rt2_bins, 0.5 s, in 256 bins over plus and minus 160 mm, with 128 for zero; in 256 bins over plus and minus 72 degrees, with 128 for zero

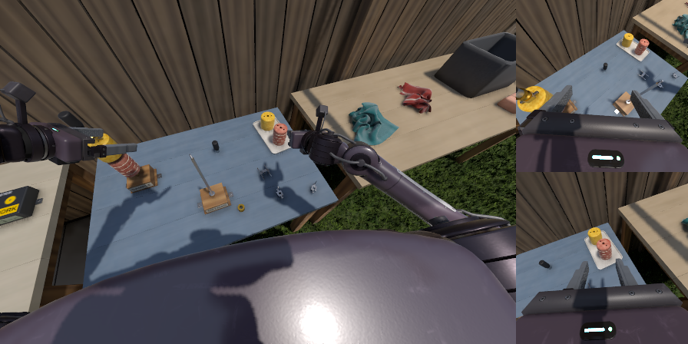R 520 -234 282, 82 -4 -58, -10 -99 -8, 50. L 482 297 402, 59 -42 -69, -58 -81 0, 110. Base. Camera 120 -12 741, 50 -10 -86, -19 -98 0

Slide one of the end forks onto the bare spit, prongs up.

0 83 103 48 123 137 103 138 128 129 128 128 128 128 0 128 128 128
